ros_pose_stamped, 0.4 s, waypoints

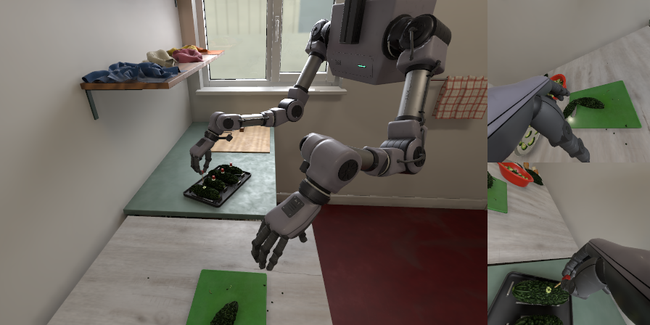R 643 -156 136, 6 2 -100, 95 31 6, 3, tips 15 38 124, 21 58 125, 5 54 125, -12 43 56, -28 40 51. L 592 424 239, 0 0 -100, -100 0 0, 96, tips 15 12 123, 26 -105 124, 5 -106 125, -16 -106 122, -40 -102 103. Base. Camera 811 782 674, -31 -82 -47, -93 37 -3
right_pose: {position: {x: 0.6426, y: -0.1557, z: 0.1364}, orientation: {x: 0.587, y: 0.809, z: 0.024, w: 0.021}}
right_gripper: {position: 0.0031}
right_thumb: {thumb_x: 0.0150, thumb_y: 0.0377, thumb_z: 0.1238}
right_index: {index_x: 0.0214, index_y: 0.0579, index_z: 0.1254}
right_middle: {middle_x: 0.0050, middle_y: 0.0539, middle_z: 0.1252}
right_ring: {ring_x: -0.0118, ring_y: 0.0429, ring_z: 0.0557}
right_little: {little_x: -0.0277, little_y: 0.0399, little_z: 0.0511}
left_pose: {position: {x: 0.5923, y: 0.4244, z: 0.2390}, orientation: {x: 0.707, y: -0.707, z: 0.000, w: 0.000}}
left_gripper: {position: 0.0960}
left_thumb: {thumb_x: 0.0150, thumb_y: 0.0120, thumb_z: 0.1231}
left_index: {index_x: 0.0259, index_y: -0.1054, index_z: 0.1244}
left_middle: {middle_x: 0.0050, middle_y: -0.1062, middle_z: 0.1253}
left_ring: {ring_x: -0.0161, ring_y: -0.1063, ring_z: 0.1217}
left_little: {little_x: -0.0397, little_y: -0.1020, little_z: 0.1032}
base: {forward: 0.0000, left: 0.0000, turn_left: 0.000}

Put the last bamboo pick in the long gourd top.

right_pose: {position: {x: 0.6400, y: -0.1568, z: 0.1264}, orientation: {x: 0.587, y: 0.808, z: 0.040, w: 0.005}}
right_gripper: {position: 0.0000}
right_thumb: {thumb_x: 0.0158, thumb_y: 0.0469, thumb_z: 0.1212}
right_index: {index_x: 0.0209, index_y: 0.0528, index_z: 0.1234}
right_middle: {middle_x: 0.0050, middle_y: 0.0501, middle_z: 0.1234}
right_ring: {ring_x: -0.0116, ring_y: 0.0425, ring_z: 0.0560}
right_little: {little_x: -0.0275, little_y: 0.0400, little_z: 0.0510}
left_pose: {position: {x: 0.5922, y: 0.4246, z: 0.2391}, orientation: {x: 0.707, y: -0.707, z: 0.000, w: 0.000}}
base: {forward: 0.0001, left: 0.0004, turn_left: 0.000}
